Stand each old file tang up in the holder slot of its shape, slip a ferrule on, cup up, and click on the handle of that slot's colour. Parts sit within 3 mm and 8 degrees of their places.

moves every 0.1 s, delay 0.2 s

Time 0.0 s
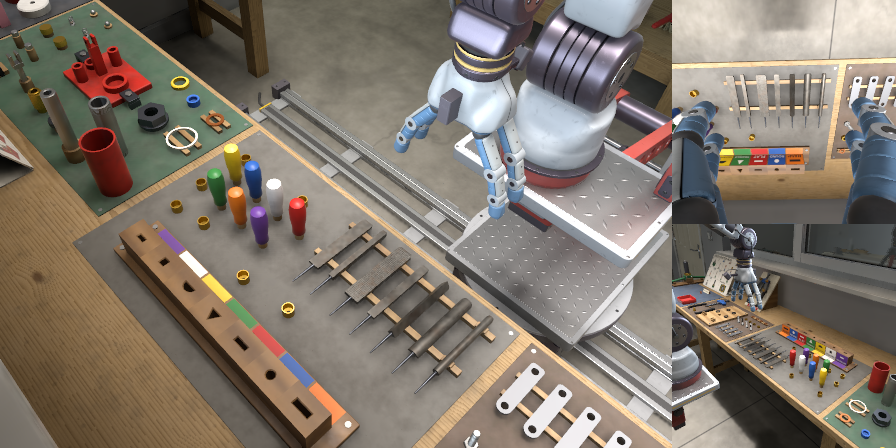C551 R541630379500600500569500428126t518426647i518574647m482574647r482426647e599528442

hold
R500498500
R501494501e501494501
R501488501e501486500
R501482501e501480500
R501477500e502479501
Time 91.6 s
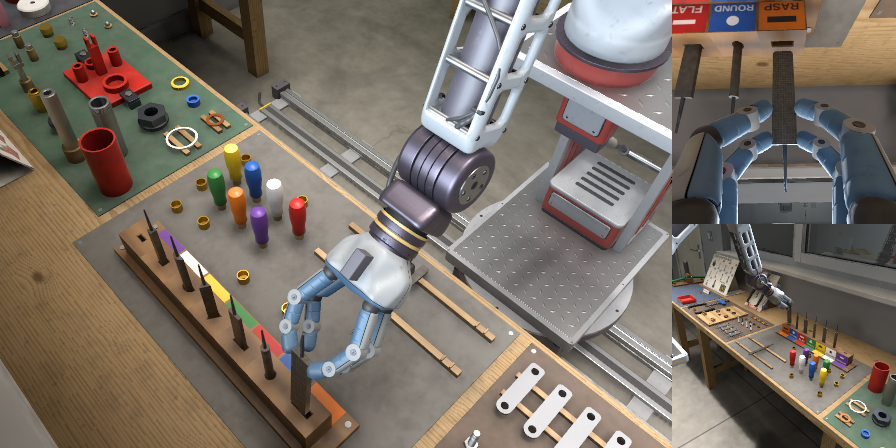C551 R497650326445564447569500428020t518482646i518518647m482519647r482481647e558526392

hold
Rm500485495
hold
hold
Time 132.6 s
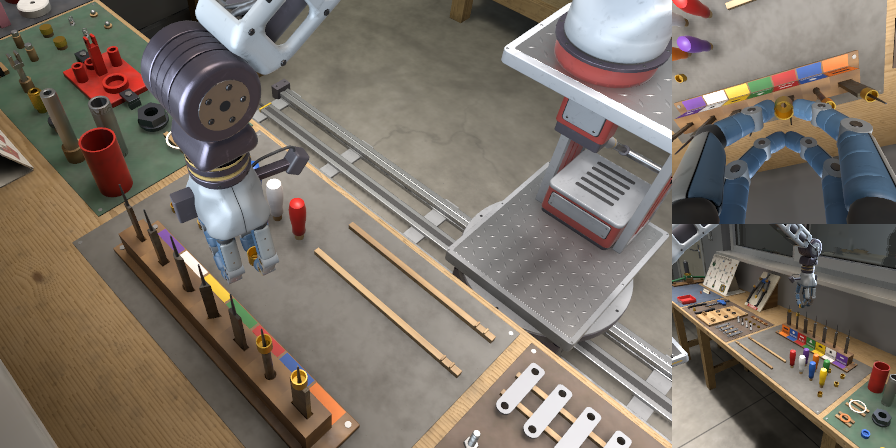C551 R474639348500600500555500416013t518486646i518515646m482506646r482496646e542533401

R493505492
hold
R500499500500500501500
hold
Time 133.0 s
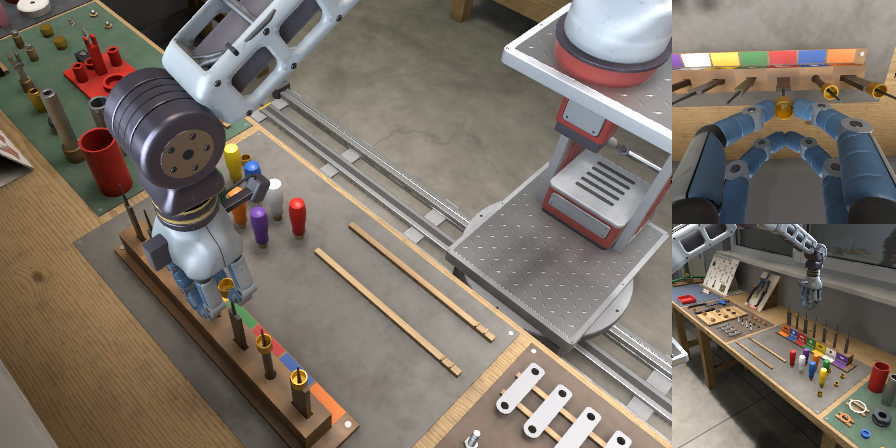C551 R468643342500600499569500428013t518486646i518515646m482506646r482496646e537546396

hold
R500502501
R500504501
R501506501
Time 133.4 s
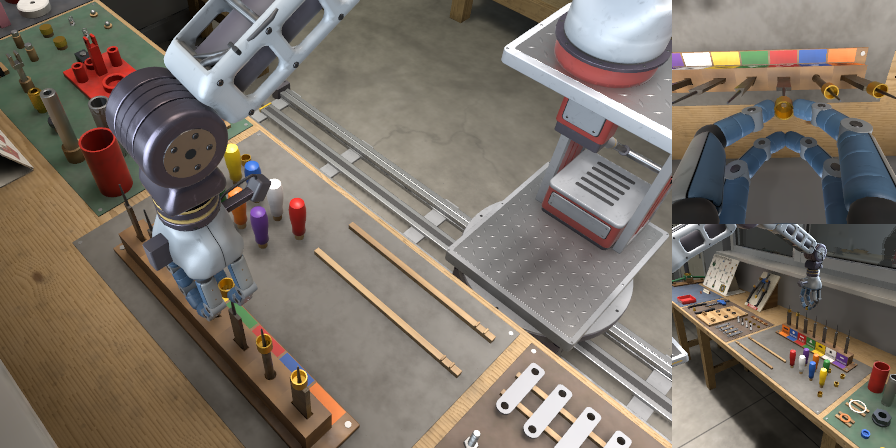C551 R468643342499600499569500428013t518486646i518515646m482506646r482496646e537545396

R501507501
R500507500
R500506500
hold
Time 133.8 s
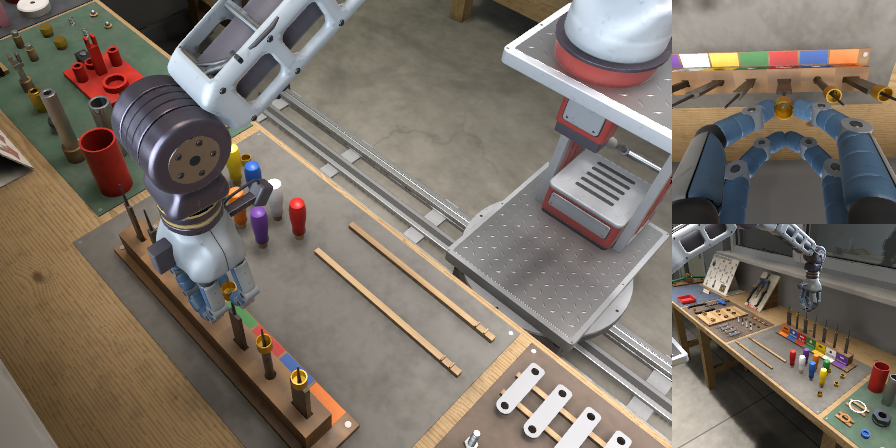C551 R469646342499600499569500428013t518486646i518515646m482506646r482496646e537546396

hold
hold
R500506500
R500512500
R499519499
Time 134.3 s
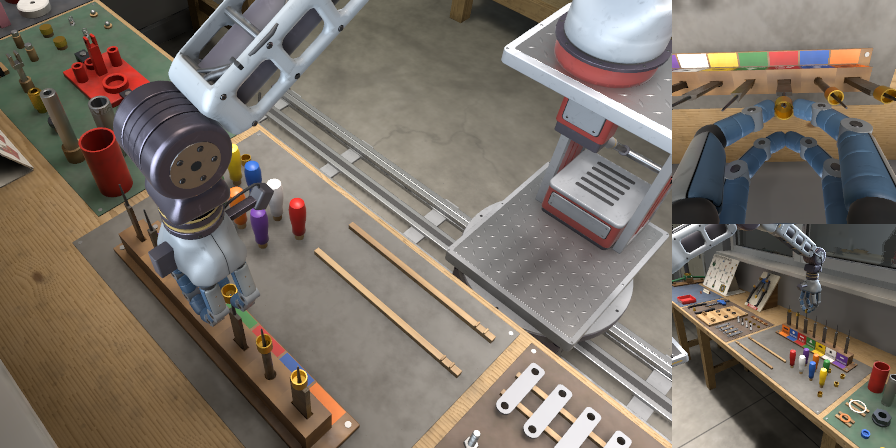C551 R469647342499600499569500428013t518486646i518515646m482506646r482496646e536546396

R499521499t500509497i500485495m500485493r500515493
R500517499t500503499i500495498m500495498r500505498
R500509500t500499500i500501500m500501500r500499500
R500504500
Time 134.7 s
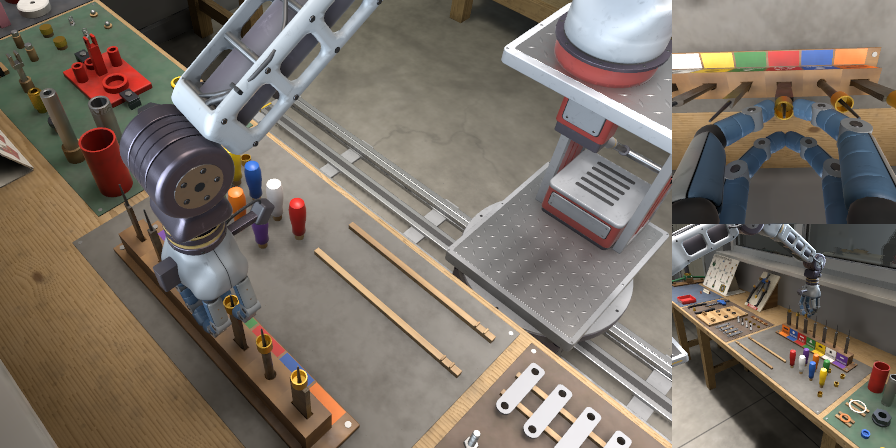C551 R468654342499600500569500428013t518486646i518515646m482506646r482496646e535550395

hold
Rt500499500i500501500m500500499r500500499
Rt500497500i500503500m500502500r500498500
Rt500492500i500507500m500508500r500492500
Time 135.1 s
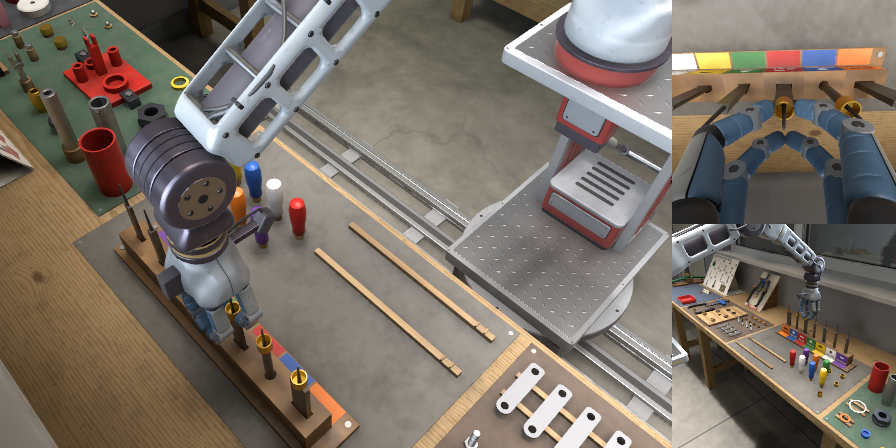C551 R468657342499600499569500428016t518484646i518517646m482508647r482494647e534552394

Rt500492500i500508500m500513500r500487500
Rt500495500i500505500m500512500r500486500
Rt500499500i500501500
Rt500502500i500499500
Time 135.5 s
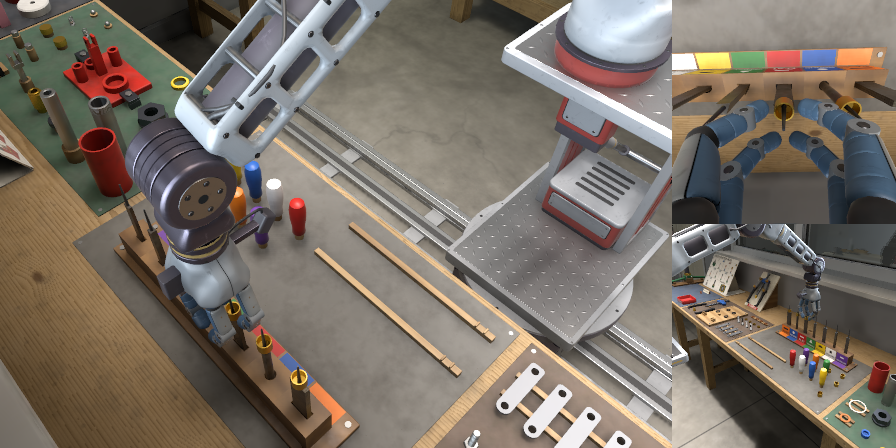C551 R468657342499600499569500428029t518477646i518523646m482515646r482487646e534552394

Ri500498500
R500495500
R500489500
R501480505
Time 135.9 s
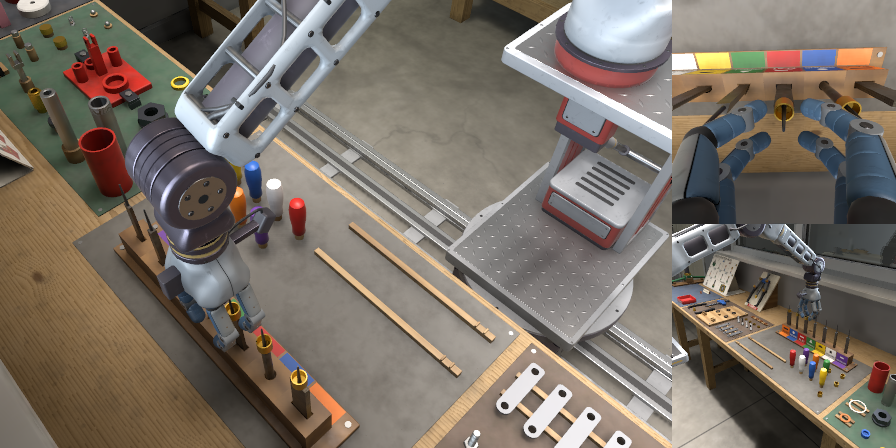C551 R468657342499600499569500428030t518477646i518523646m482522646r482478647e534552394

R503471513r500501500
R505471528t500501500i500497499m500497499r500503499
R507480544t500499500i500500501m500500501r500501500
R503494555t500501500i500497500m500497500r500503500
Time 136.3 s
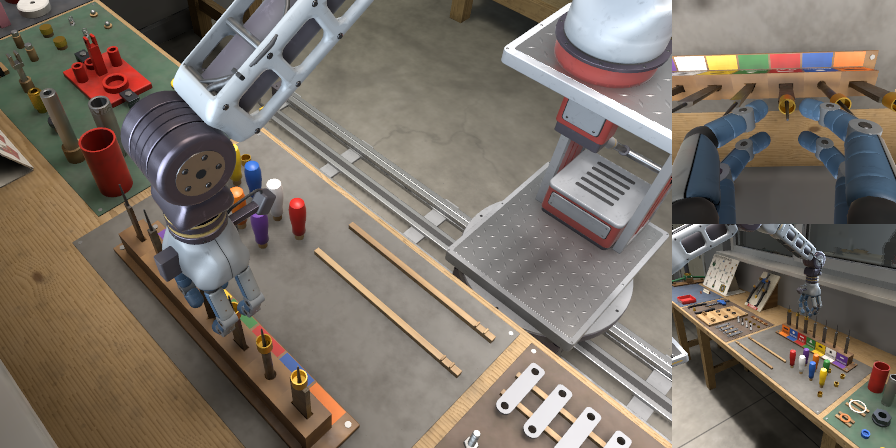C551 R469649345499600499569500428029t518478646i518523646m482522646r482477647e536545397

R498505558t500506499i500492498m500491498r500509498
R491517557t500501500i500500499m500500499r500499500
R486524555i500503501m500503501
R480531550t500497501m500505501
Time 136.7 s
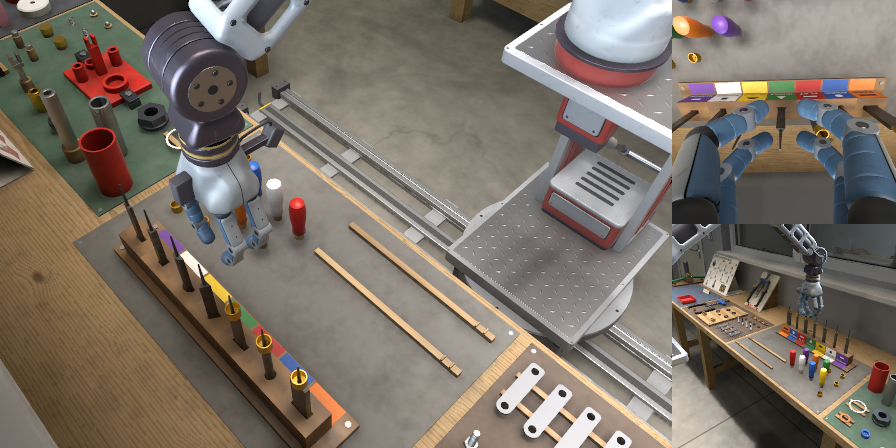C551 R470645366499600499569500428023t518480646i518519646m482519646r482482646e538532409

R476534546i500502501
R471538540
R469541536
R469544529500500500500
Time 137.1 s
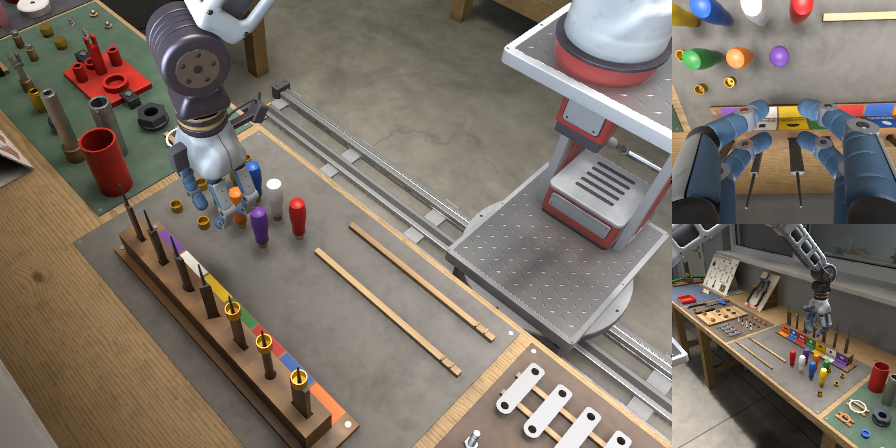C551 R462657388499600499569500428027t518478647i518521647m482521646r482479646e529537419

R471544524
R478537516
R486526509
R493513504
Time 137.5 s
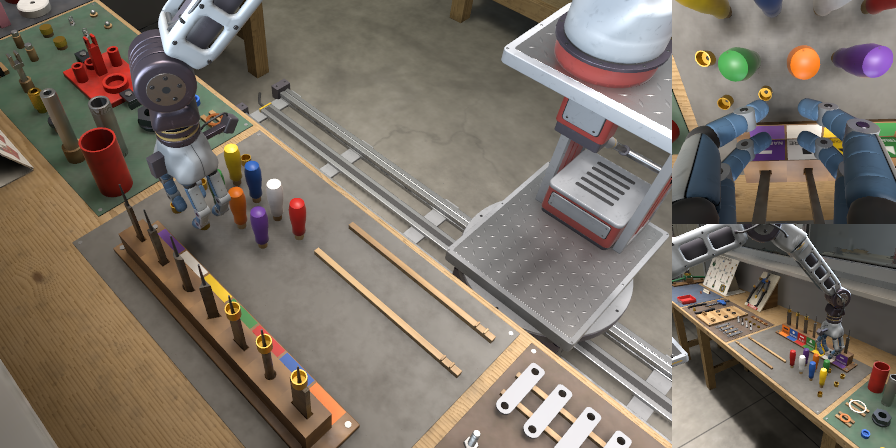C551 R448676401500600499569499428027t518478647i518521647m482521646r482479646e517554425

R498505501
hold
hold
R500504500
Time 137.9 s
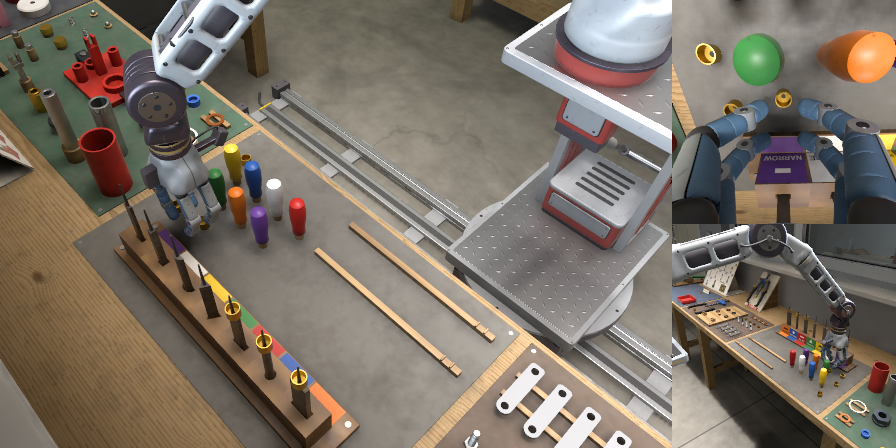C551 R444683404499600499569500428027t518478647i518521647m482521646r482479646e514562426

R500509500
R500514500
R501516500t500502500i500498500m500499500r500501500
R501513500t500505500i500495500m500495500r500504500
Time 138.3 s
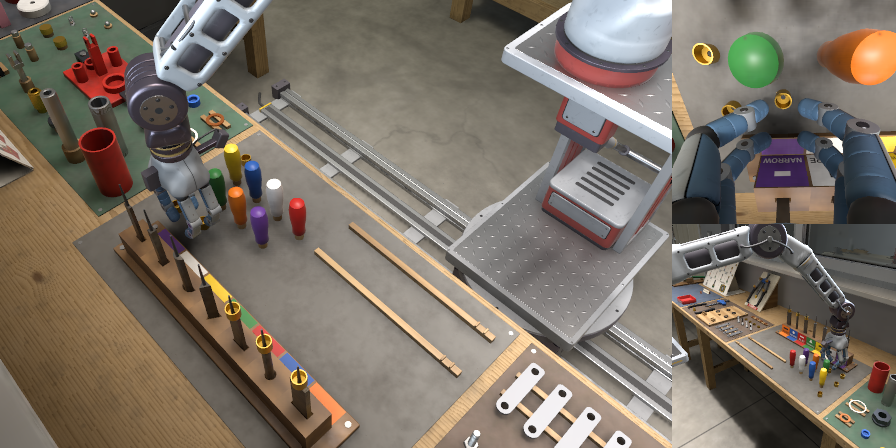C551 R444686404499600499569500428027t518478647i518521647m482522646r482479646e514564425

R500508500t500505500i500495500
Rt500505500i500494500m500495500r500504500
Rt500505500i500494500m500495500r500504500
Rt500501500i500499500m500495500r500504500
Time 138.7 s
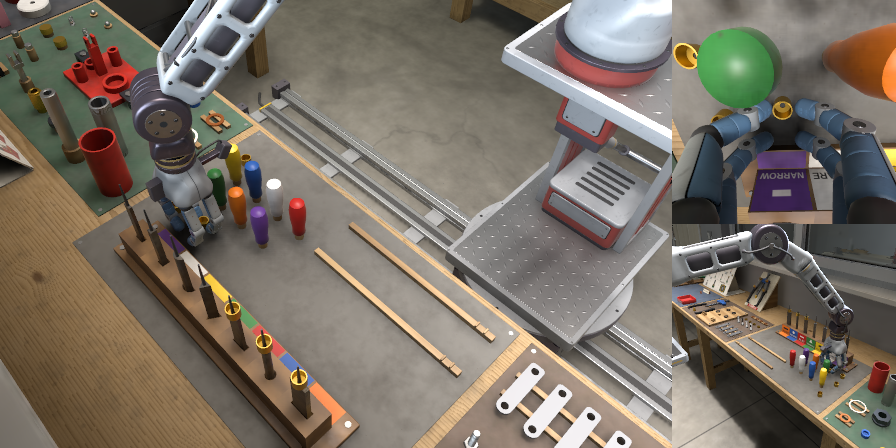C551 R445690404499600499569500428019t518482647i518518647m482518646r482481646e513567425

Rm500495500r500504500
Rm500495500r500504500
Rm500495500r500504500
Rm500495500r500504500
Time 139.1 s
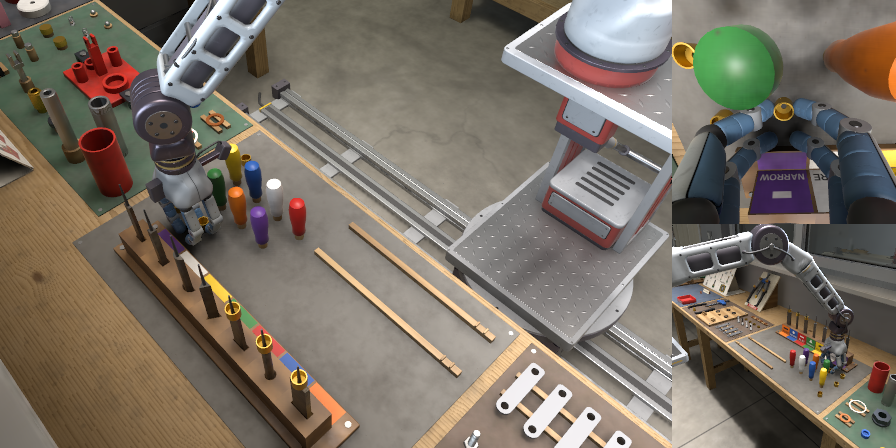C551 R445690404499600499569500428017t518484647i518517647m482513646r482486646e513567425

Rm500495500r500504500
Rm500496500r500504500
Rr500504500
Rr500505500
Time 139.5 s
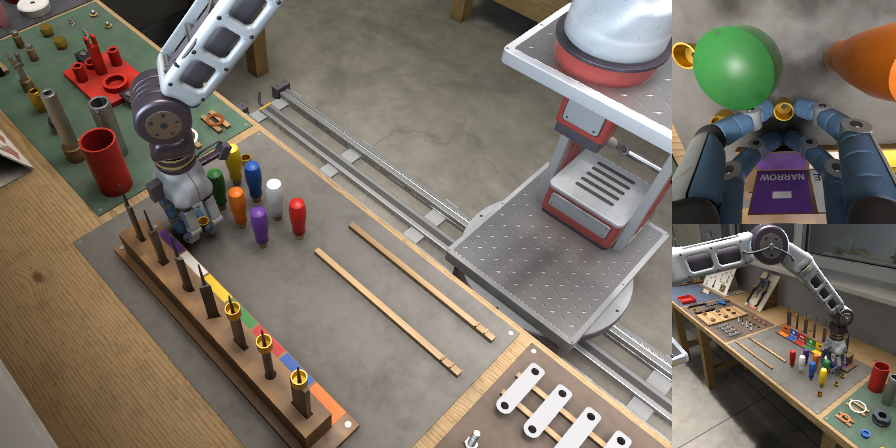C551 R445690404499600499569500428017t518484647i518517647m482507647r482490646e513567425

Rt500506498i500492497m500493497r500506497
Rt500509497i500486495m500488494r500510495
Rt500507497i500489496m500490495r500508495
Rt500507497i500489496m500490495r500508496
hold
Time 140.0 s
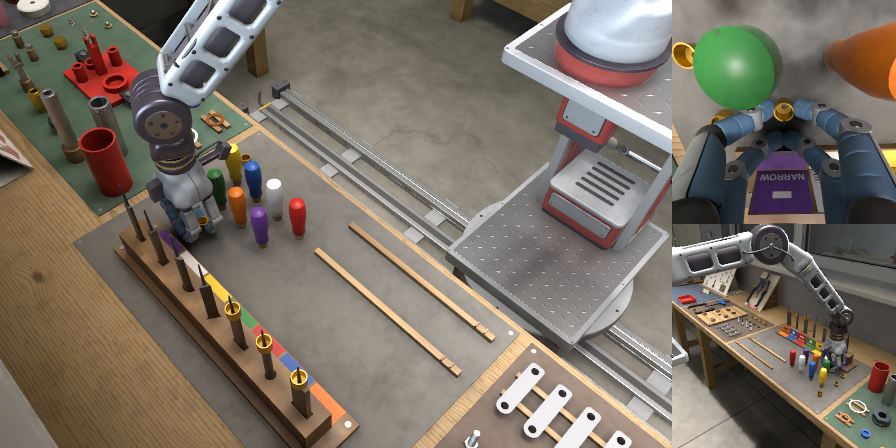C551 R445690404499600499569500428014t518485647i518515647m482505647r482493646e513567425

hold
R500495500i500490497m500491496
R501488498
R503474493
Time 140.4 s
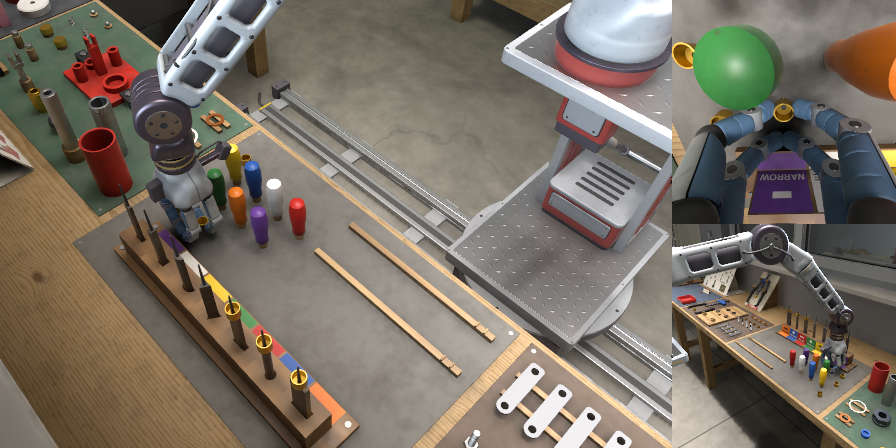C551 R445690404499600499569500428013t518485646i518515647m482504646r482493646e513567425

R505462487
R508452481
R510451475
R513452470
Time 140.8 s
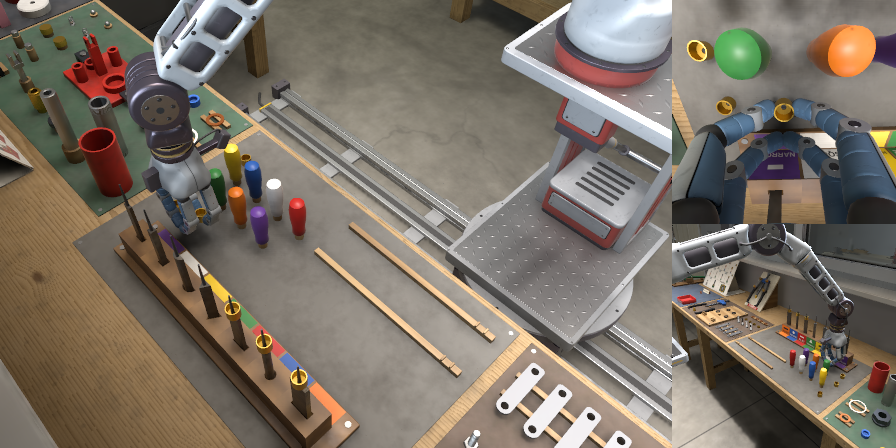C551 R446680401499600499569500428014t518485646i518515647m482504646r482493646e516559424

R513455466
R514457462
R514461459
R514466456
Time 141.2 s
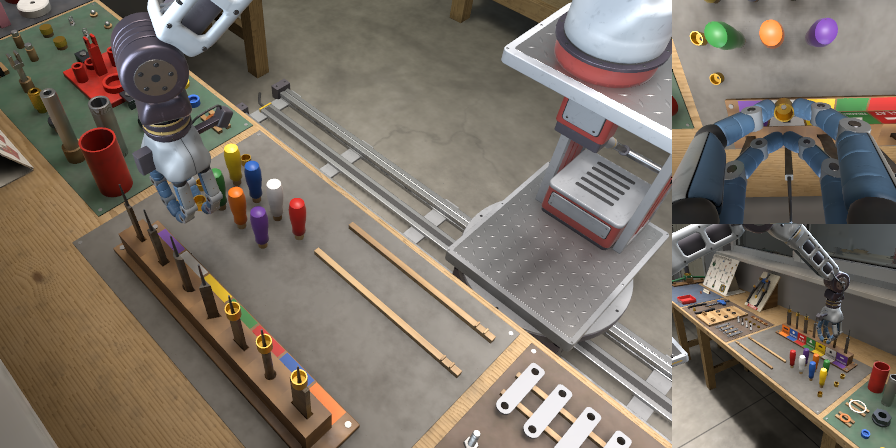C551 R451659389499600499569500428014t518485646i518515647m482504646r482493646e524545419

R512473453
R508483450
R504493452
R500501464
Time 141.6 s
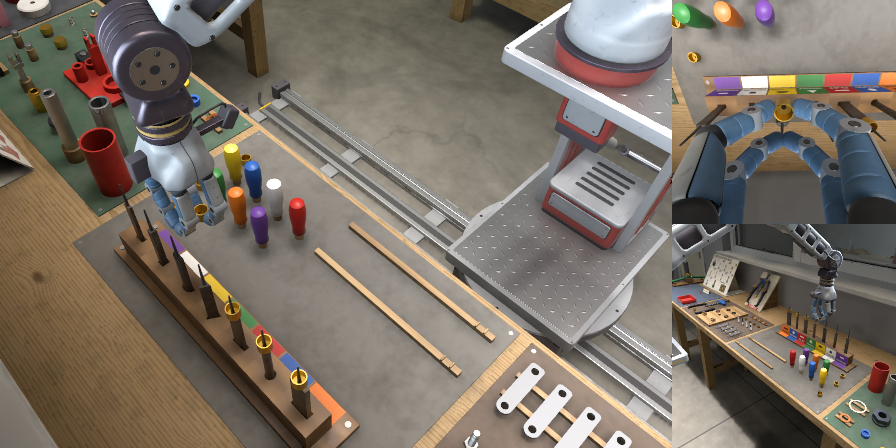C551 R457644370499600499569500428014t518485646i518515647m482504646r482493646e531540411

R497503478
R497503490
hold
hold
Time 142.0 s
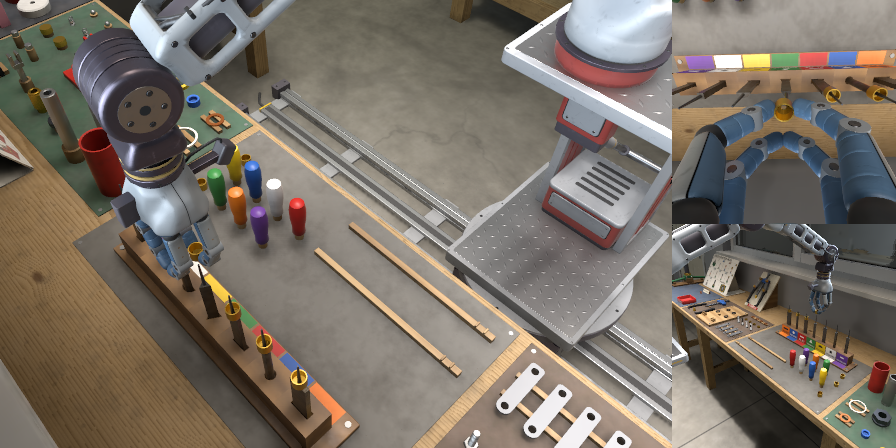C551 R458643354499600500569500428014t518485646i518515647m482504646r482493646e531547402

hold
R501502501
R501504501
R501506501
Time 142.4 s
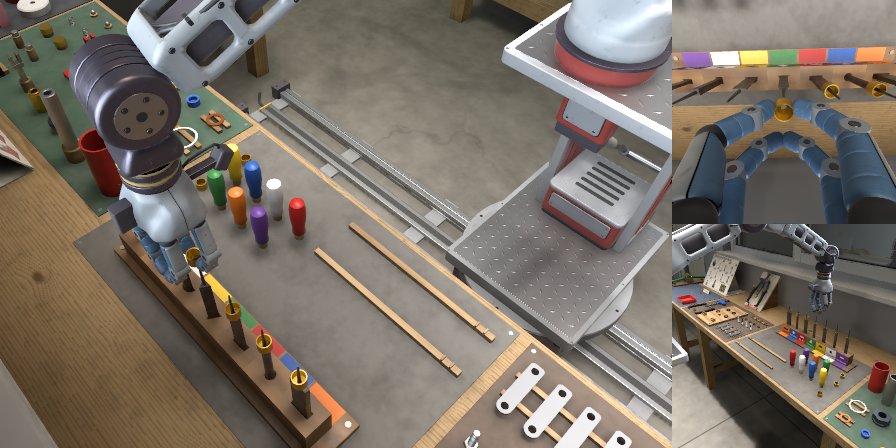C551 R458643353499600499569500428014t518485646i518515647m482504646r482493646e531548402

R500507501
R500507501
R500506501
R501504500
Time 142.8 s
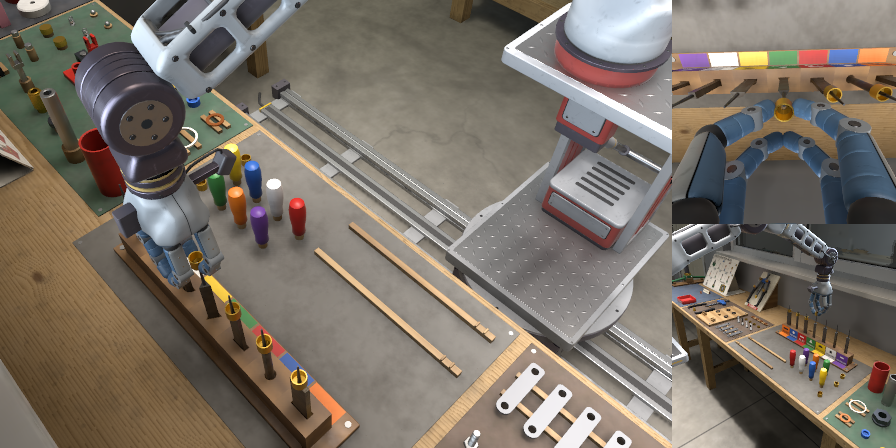C551 R458646353499600499569500428014t518485646i518515647m482504646r482493646e531548402

hold
R500500500
hold
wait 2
R500505500
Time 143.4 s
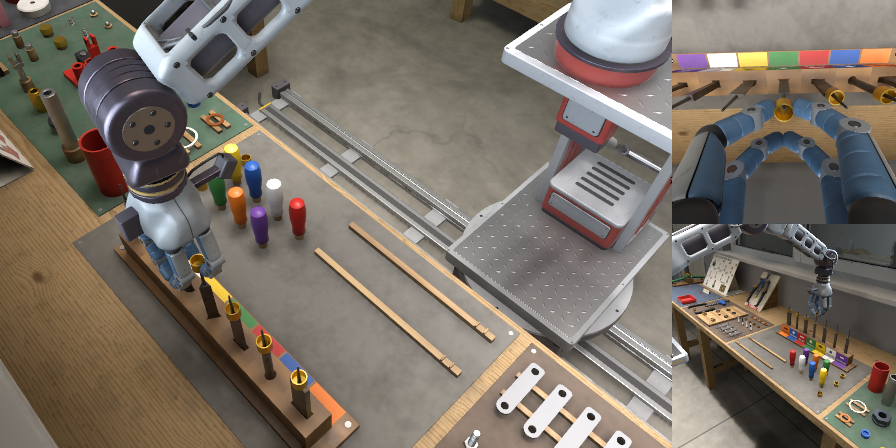C551 R458647354499600499569500428014t518485646i518515647m482504646r482493646e531549402

R500511500
R500519499
R501522499t500505499i500492497m500493497r500506498
R501517499t500502499i500497499m500498499r500502499
R500509500t500500499i500501500m500501500r500499500
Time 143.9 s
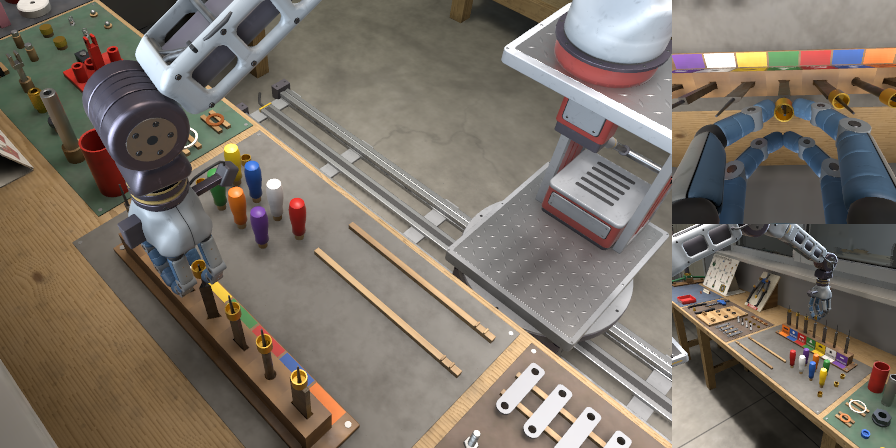C551 R458652353499600499569500428014t518485646i518515647m482504646r482493646e530551401

Rt500499500
Rt500499500i500501500m500501500r500499500
R500500500t500499500i500501500
Rt500497500i500503500m500503500r500497500
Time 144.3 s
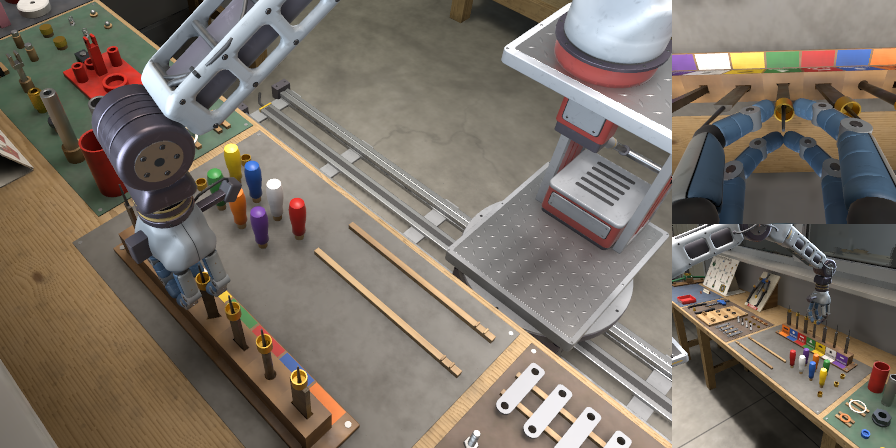C551 R458657353499600499569500428016t518484646i518517647m482506647r482491646e529554401

Rt500494500i500506500m500508500r500491500
Rt500493500i500506499m500514500r500488500
Ri500504499m500513500r500490500
Rt500499500i500501500
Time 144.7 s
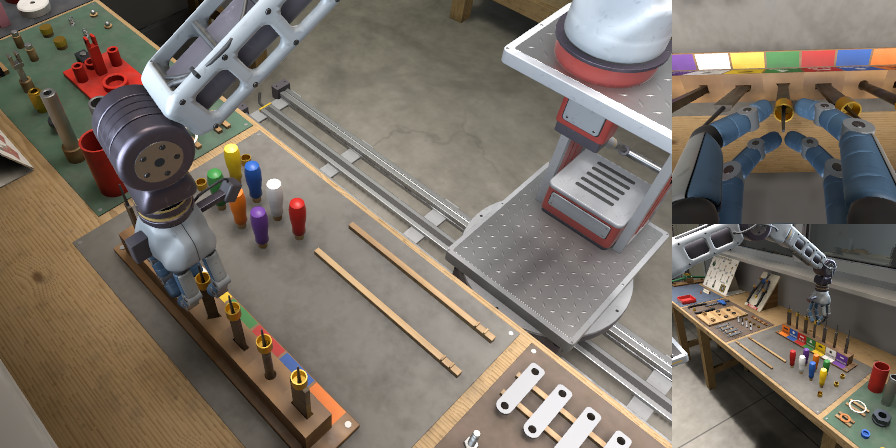C551 R458657353499600499569500428023t518480647i518520647m482509646r482488646e529554401

R500499500t500501500r500497500
R500494500m500502500
R500487501t500501500
R500477508500504500500
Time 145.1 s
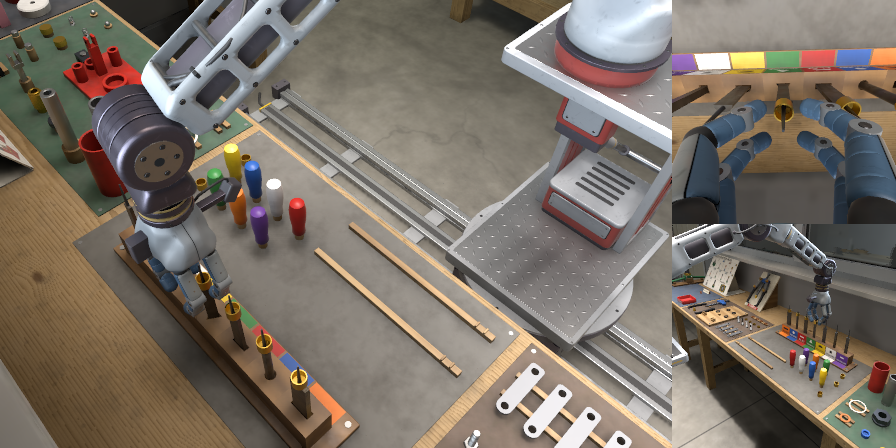C551 R458656353499600499569500428030t518477647i518523647m482522647r482478646e529553401

R499470517500509500500t500501500i500499500m500499500r500501500
R498470533500517500500t500503499i500494498m500495499r500505499
R498477548500525499500t500501500i500499500m500499500r500501500
R499486559500532499500
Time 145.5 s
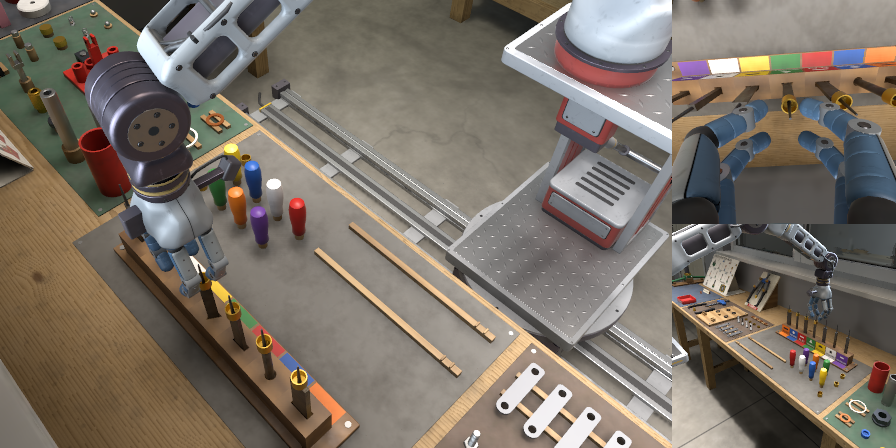C551 R458648357499600499565500424029t518478647i518523647m482522647r482478646e531547404

R499494563501537500500
R500500565501540500500i500501500
R501503564500542500500
R502507564500542499500
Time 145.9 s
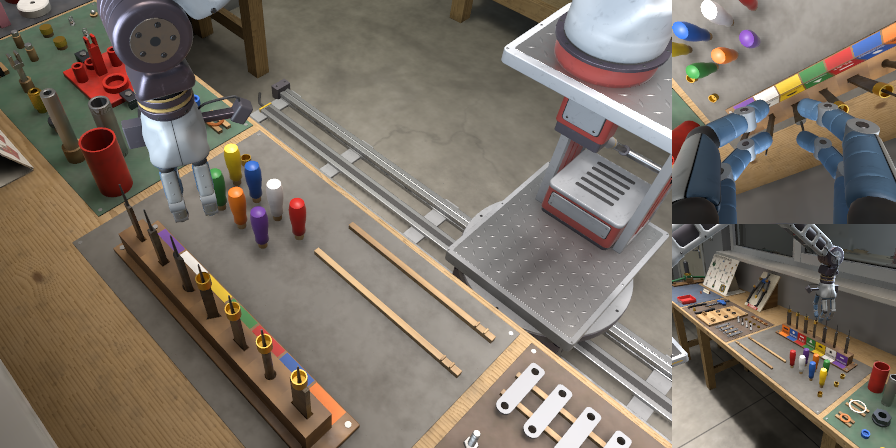C551 R457641381499600499524500403026t518479646i518521647m482521646r482479646e532534417

R503511563500542499500
R503516562501541500500
R504520560501538500500
R505527557500533500500
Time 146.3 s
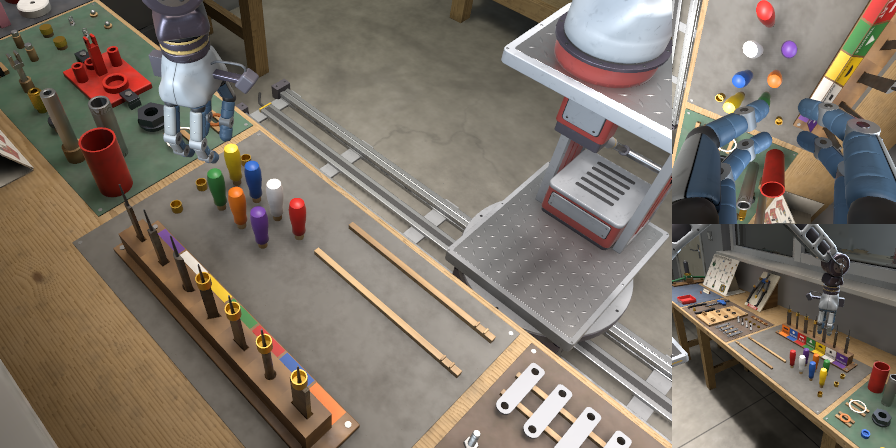C551 R458644408500600499462499407027t518479646i518522647m482521646r482479646e531528431

R505533553500527500500
R503540546500518500500
R502546539501510500500
R502550529
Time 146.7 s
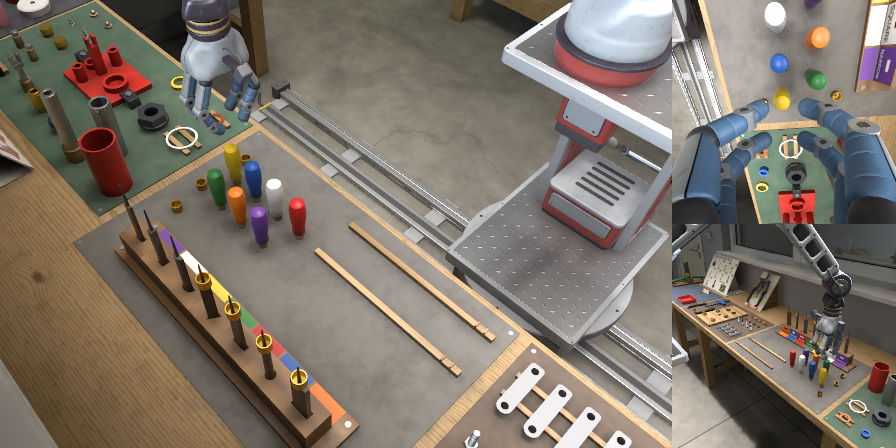C551 R460658436499600499420499440027t518479646i518522647m482521646r482479646e526531446

R501550519
R500539510
R500525505
R500511502
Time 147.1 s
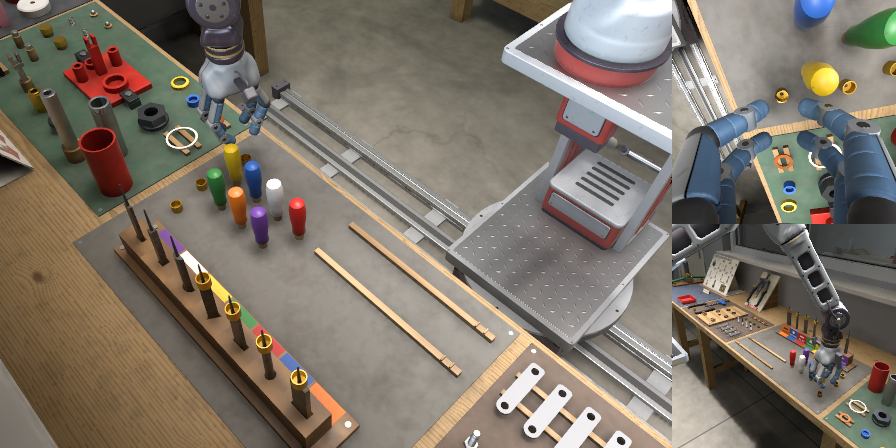C551 R460676447500600500417500444027t518479646i518522647m482521646r482479646e519541450

R500504500
hold
hold
R500503500
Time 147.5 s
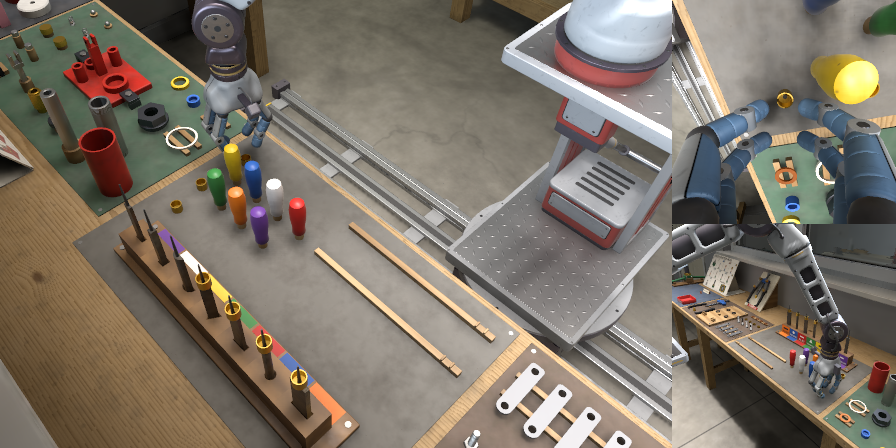C551 R460683448499600500417499444027t518479646i518522647m482521646r482479646e517546451

R499507500
R499513500
R499516500t500501500i500498500m500499500r500501500
R499514500t500505500i500495500m500495500r500504500
